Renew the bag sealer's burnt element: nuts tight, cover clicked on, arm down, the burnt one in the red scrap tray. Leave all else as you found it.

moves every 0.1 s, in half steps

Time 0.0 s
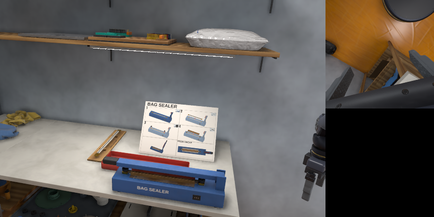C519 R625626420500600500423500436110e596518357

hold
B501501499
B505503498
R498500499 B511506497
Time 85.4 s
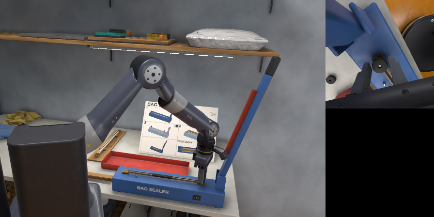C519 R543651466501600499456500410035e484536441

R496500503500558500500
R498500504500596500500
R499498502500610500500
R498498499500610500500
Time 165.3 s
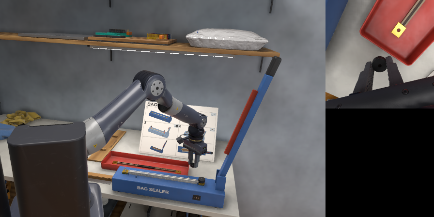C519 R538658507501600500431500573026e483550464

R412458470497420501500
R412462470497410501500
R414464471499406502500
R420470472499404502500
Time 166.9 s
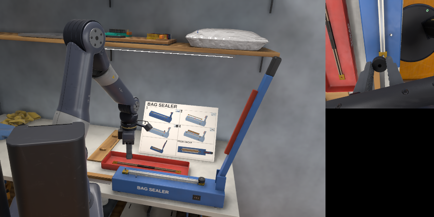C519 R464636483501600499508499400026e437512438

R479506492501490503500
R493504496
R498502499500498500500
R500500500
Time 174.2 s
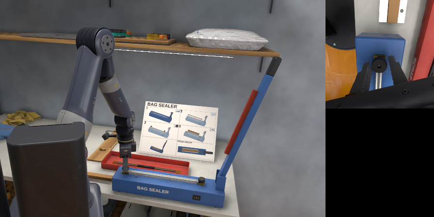C519 R462651482501600500474500597035e443517449

R500500500499388502500
R500498500500388500500
R498498499500386500500
R499500497499386502500
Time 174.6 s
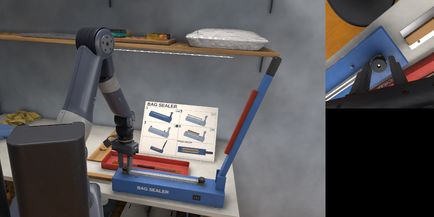C519 R462651482501600500410501543035e442516449

R501500498499388502500
R500500500500388500500
R500500500500390500500
R500500500499390502500
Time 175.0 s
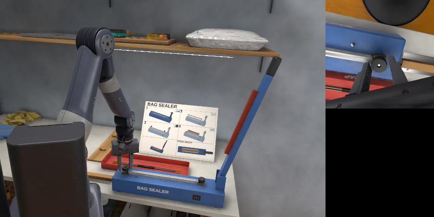C519 R462651482500600499408500461035e443517449

R500498500499388502500
R500498500500386500500
R500500500502388501500
R501500498499390502500
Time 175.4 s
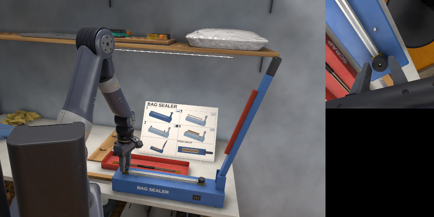C519 R462651482500600500469500405035e443516449

R501500498500390500500
R500500500500426500500
R500500500500472500500
hold
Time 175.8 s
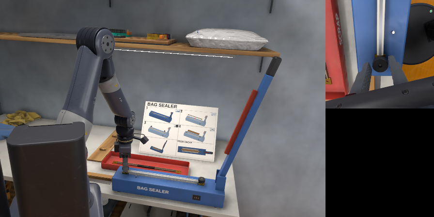C519 R462651482501600499513499401035e443517450

R498500499500500500500
R498498499500500500465
hold
R501500498
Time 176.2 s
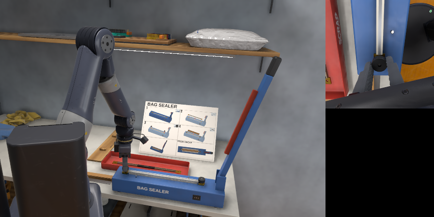C519 R461651482500600499513499401027e442516449

R502500501
R502500501500502500500
R502500501500538500500
R502500501501584498500
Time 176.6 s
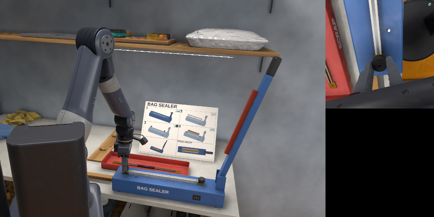C519 R461651482500600499492499400026e443516449

R502500501501608498500
R502500501501612498500
R501500498501612498500
R501500498501614498500
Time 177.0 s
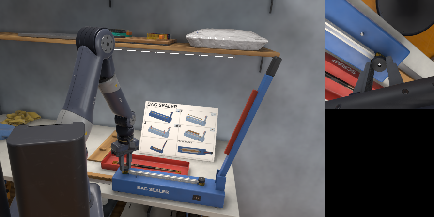C519 R462651482500600500420500440026e443517449

R501500498501612498500
R499500497499612497500
R499500497499614497500
R499500497501612498500
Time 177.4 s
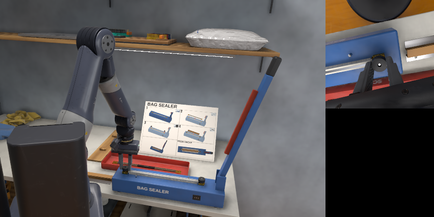C519 R462651483500600500402500522026e443517449

R499500497500612500500
R497500496498612499500
R496500498498612499500
R496500498498612499500
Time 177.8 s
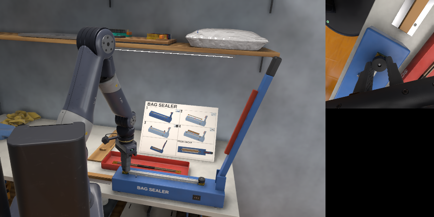C519 R462651482500600500452500588026e443517449

R496500498498612499500
R496500498500612500500
R496500500500612500500
R496500500498612499500
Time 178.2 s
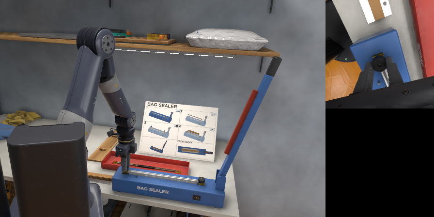C519 R462651482500600500534500594026e443517449

R496500500500612500500
R495500502500614500500
R496500503500614500500
R496500503501612498500
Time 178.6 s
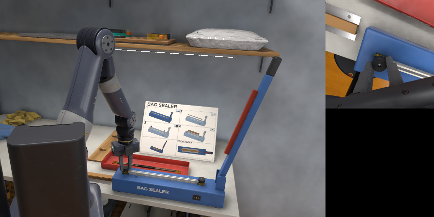C519 R462651482500600499594500535026e443517449

R496500503501612498500
R498500504501608498500
R498500504501574498500
R498500504501530498500
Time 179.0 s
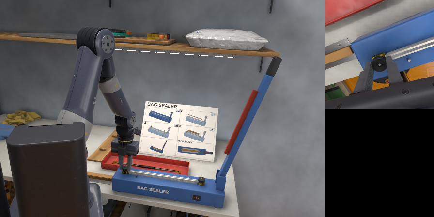C519 R462651482500600499596500472026e443517449

hold
hold
R500500500500500500500
hold
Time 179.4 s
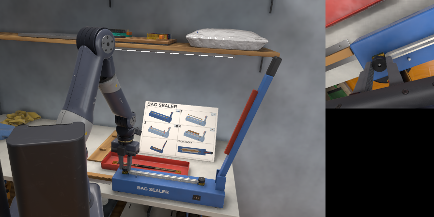C519 R462651482500600499596500470026e443517449

hold
hold
R500500500500500500510
R500500500500500500509
hold
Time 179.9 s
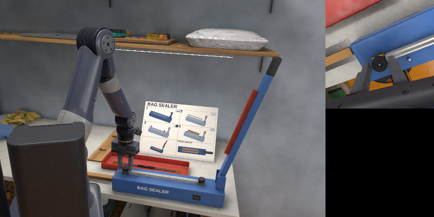C519 R462651482499600499596500470035e443517449

hold
hold
R499500502501468498500
R499500502501422498500
R499498502500396500500
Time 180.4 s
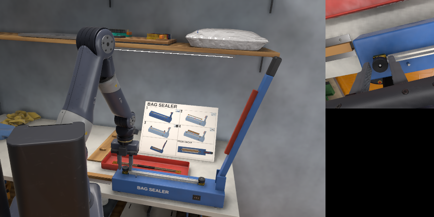C519 R462651482501600499600499498035e443517450

R500498500499390502500
R500500500499388502500
R500500500501388503500
R500500500502388501500
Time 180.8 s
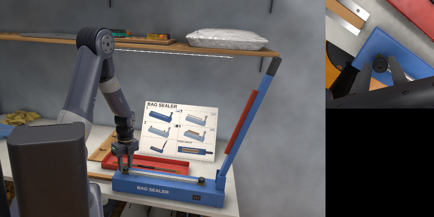C519 R462651482500600499568500573035e443517450

R501500498500388500500
R501500498500388500500
R500500500499386502500
R500498500499386502500
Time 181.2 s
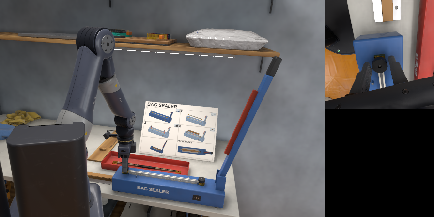C519 R462651482500600499489501599035e443517450

R500498500500388500500
R500500500500388500500
R498500499499388502500
R500500500499388502500
